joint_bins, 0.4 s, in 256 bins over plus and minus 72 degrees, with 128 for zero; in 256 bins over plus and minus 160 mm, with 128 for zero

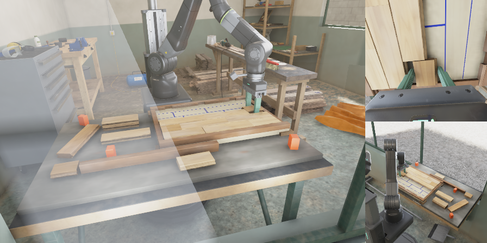R joints -42 44 83 0 53 -48, 492 297 843, 0 0 -100, -100 1 0, 60. Torso joints 400. Base. Camera 1297 -158 1226, -88 18 -43, 22 97 -5

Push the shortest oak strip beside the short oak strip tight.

125 123 135 118 118 138 139 128 128 128 128
